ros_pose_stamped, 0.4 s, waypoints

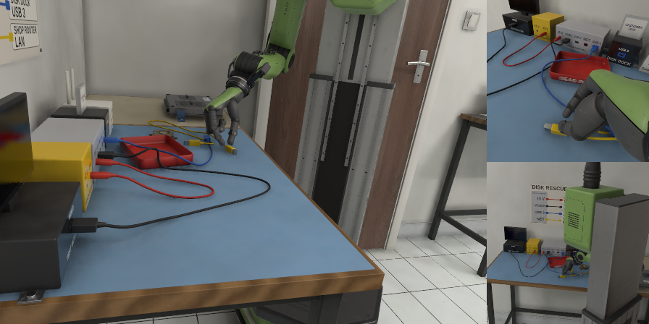R 379 -202 30, 26 37 -89, 78 -63 -3, 0, tips 16 35 123, 16 57 125, 6 44 74, -10 40 66. Base. Camera 1132 177 268, -87 -37 -33, -42 90 10
pose: {position: {x: 0.3790, y: -0.2018, z: 0.0299}, orientation: {x: -0.879, y: -0.416, z: -0.204, w: 0.116}}
gripper: {position: 0.0003}
thumb: {thumb_x: 0.0157, thumb_y: 0.0348, thumb_z: 0.1234}
index: {index_x: 0.0164, index_y: 0.0566, index_z: 0.1246}
middle: {middle_x: 0.0062, middle_y: 0.0436, middle_z: 0.0739}
ring: {ring_x: -0.0099, ring_y: 0.0404, ring_z: 0.0656}
base: {forward: 0.0000, left: 0.0000, turn_left: 0.000}

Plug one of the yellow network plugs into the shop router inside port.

pose: {position: {x: 0.3778, y: -0.2013, z: 0.0233}, orientation: {x: -0.879, y: -0.416, z: -0.203, w: 0.116}}
gripper: {position: 0.0006}
thumb: {thumb_x: 0.0154, thumb_y: 0.0350, thumb_z: 0.1238}
index: {index_x: 0.0152, index_y: 0.0586, index_z: 0.1251}
middle: {middle_x: 0.0062, middle_y: 0.0435, middle_z: 0.0737}
ring: {ring_x: -0.0099, ring_y: 0.0404, ring_z: 0.0654}
